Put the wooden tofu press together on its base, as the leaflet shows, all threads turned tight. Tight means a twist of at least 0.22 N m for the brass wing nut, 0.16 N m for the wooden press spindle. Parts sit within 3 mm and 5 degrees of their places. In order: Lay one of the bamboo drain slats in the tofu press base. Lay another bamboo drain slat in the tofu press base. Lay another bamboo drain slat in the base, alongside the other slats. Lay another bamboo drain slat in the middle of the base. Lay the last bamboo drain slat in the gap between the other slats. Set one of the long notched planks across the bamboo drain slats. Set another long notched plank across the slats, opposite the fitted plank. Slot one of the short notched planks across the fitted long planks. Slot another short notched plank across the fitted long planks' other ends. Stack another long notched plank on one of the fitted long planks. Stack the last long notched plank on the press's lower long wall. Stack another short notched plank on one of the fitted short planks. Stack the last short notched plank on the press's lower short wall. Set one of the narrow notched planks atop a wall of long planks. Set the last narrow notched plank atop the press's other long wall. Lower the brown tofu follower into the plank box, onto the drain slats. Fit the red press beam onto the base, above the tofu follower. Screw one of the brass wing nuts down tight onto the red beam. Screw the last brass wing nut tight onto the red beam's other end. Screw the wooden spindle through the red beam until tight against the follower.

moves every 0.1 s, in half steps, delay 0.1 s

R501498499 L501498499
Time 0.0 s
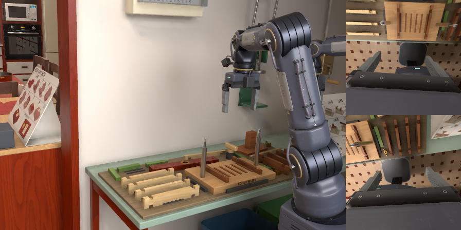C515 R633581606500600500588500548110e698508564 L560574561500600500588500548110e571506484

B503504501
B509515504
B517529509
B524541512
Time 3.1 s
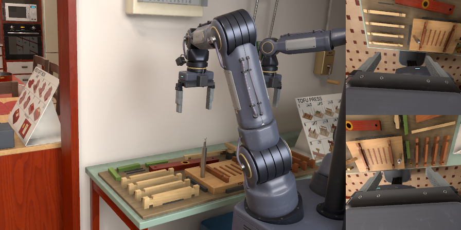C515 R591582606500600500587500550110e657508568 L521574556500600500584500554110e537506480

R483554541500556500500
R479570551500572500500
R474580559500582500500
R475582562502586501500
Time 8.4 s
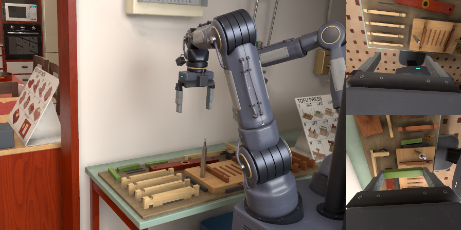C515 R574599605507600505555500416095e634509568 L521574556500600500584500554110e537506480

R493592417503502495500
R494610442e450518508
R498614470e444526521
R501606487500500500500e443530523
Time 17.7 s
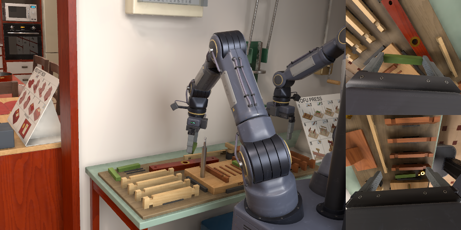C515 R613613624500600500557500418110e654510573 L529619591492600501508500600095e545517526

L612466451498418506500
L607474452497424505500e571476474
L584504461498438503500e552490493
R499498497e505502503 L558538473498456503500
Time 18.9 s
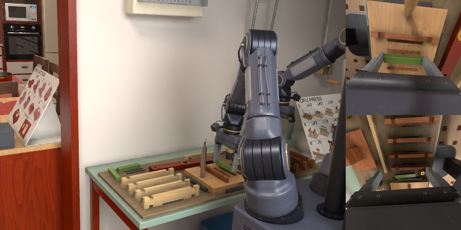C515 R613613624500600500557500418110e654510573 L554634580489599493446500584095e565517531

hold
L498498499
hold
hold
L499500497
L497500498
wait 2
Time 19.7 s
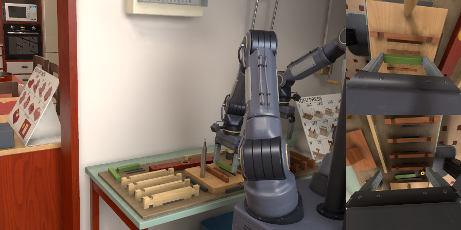C515 R613613624500600500557500418110e654510574 L554634580489599493446500584095e565517531

hold
hold
L499504497
L499508497
L499512497
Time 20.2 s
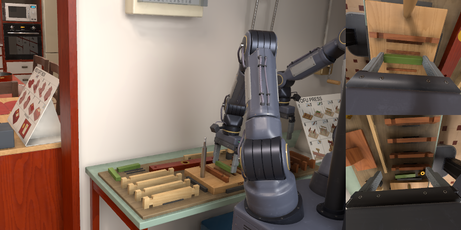C515 R613613624500600500557500418110e654510574 L554635580489599493446500584095e565518532

L499510497
L501508498
L503504499501500498500
L503502499504500493500
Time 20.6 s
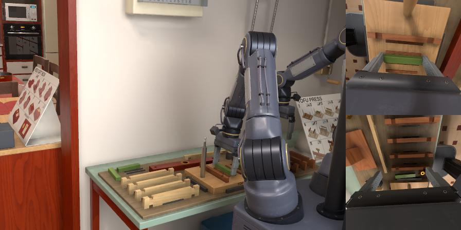C515 R613613624500600500557500418110e654510574 L554636580489599493446500584095e565519533

L501504498508502488500
L499504497509500487500
L498502499509500487511
hold
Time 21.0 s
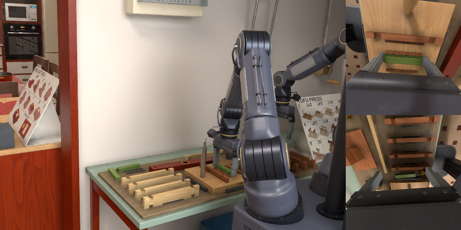C515 R613613624500600500557500418110e654510574 L554637580498600499447500585095e558518531

L498500496
L499500497
hold
hold
L499478497
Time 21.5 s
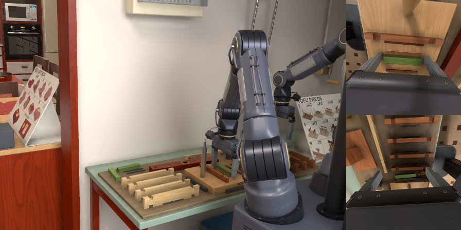C515 R613613624500600500557500418110e654510574 L554637580499600499447500585106e558518531

L499452497
L499416497
L499394497
L496376500
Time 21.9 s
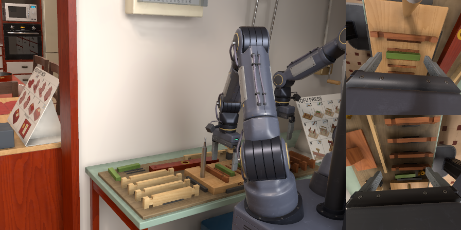C515 R613613624500600500557500418110e654510574 L554626580499600500447500585106e557512521

L487376499
L463384495
L437400495
L404434494500502500500
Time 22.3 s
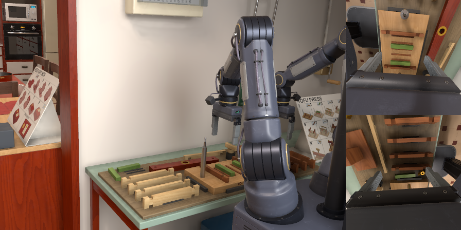C515 R613613624500600500557500418110e654510574 L549601580499600500447500585106e554507509

L381466493500504500500
L372504492498504499500
L367522493
L369534493500502500500
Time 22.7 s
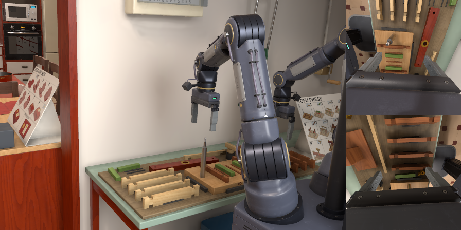C515 R613613624500600500557500418110e654510574 L521597579500600499449501586106e545509510

L372536492502504501503
L372536492
L371536494502504501500
L371538494
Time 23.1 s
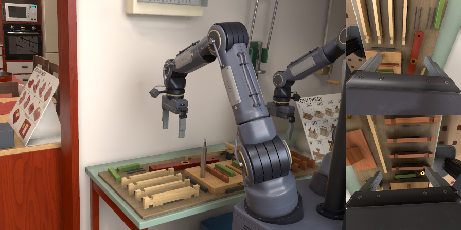C515 R613613624500600500557500418110e654510573 L498604578500600500451500587109e534515517

L369538493500502500500
L371540494500502500500
L377546493502504501500
L390560494
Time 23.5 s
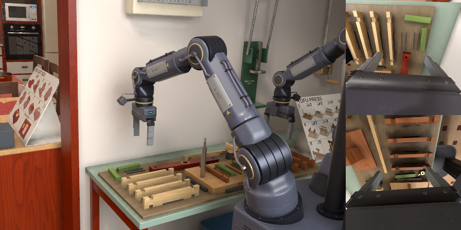C515 R613613624500600500557500418110e654510573 L471612577501600499453501588109e520528524

L406576495502502501500
L433594498
L454602497
L479584499
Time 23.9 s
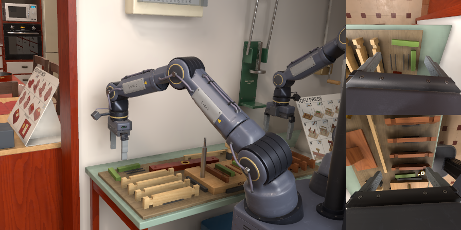C515 R613613624500600500557500418110e654510573 L453629576501600500454501589109e508544530

L496556500
L502528501
L503510499
hold
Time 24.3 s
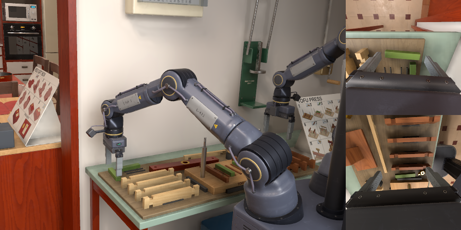C515 R613613624500600500557500418110e654510573 L451640576500600500454500589109e507549531

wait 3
L503498499
hold
L503498499
hold
hold
L504506498500502500500
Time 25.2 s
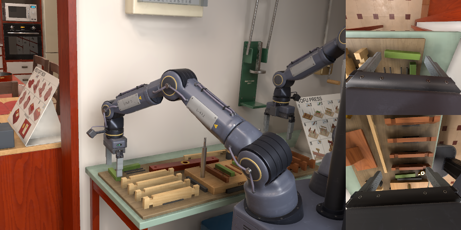C515 R613613624500600500557500418110e654510573 L451640576500600500454500589109e507548531

L505516496
L505522496
L502520497
L501512498
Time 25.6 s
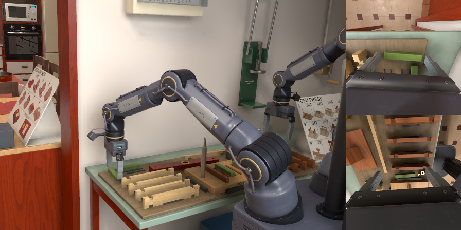C515 R613613624500600500557500418110e654510573 L452643575500600500455500589109e507550531

hold
hold
L501498498500500500471
hold
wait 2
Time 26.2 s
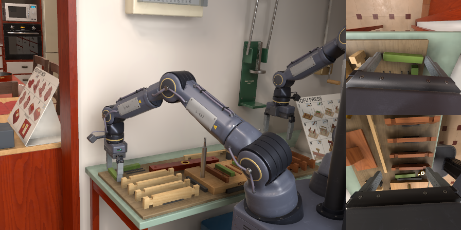C515 R613613624500600500557500418110e654510573 L452644575500600500455500589109e506550531

hold
hold
hold
hold
L503480499
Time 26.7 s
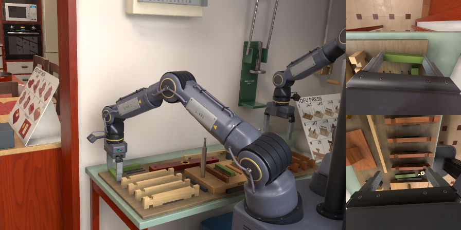C515 R613613624500600500557500418110e654510573 L452644575500600500455500589095e506550531

L504456498
L511424498
L524400499
L547394501499498502500
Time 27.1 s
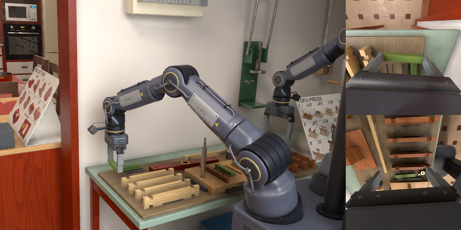C515 R613613624500600500557500418110e654510573 L454631575500600500455500589095e510542529

L568398501
L591418499496498502500
L605434498498498503500
L616448500498496503500
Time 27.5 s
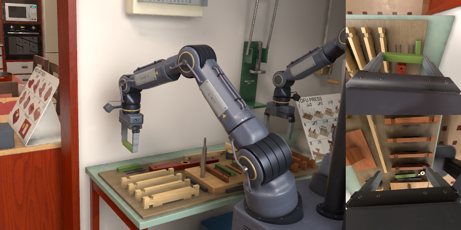C515 R613613624500600500557500418110e654510573 L471614576498600499453500588095e523525523

L621454499498496503500
L623458500496496502500
L621458499496498502500
L620460501496498502500
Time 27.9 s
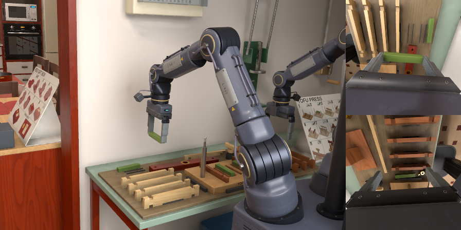C515 R613613624500600500557500418110e654510573 L496605576495600498451500587095e537514517

L621460499498496503500
L621458499498496503500
L623460500498496503500
L625472501498498503500
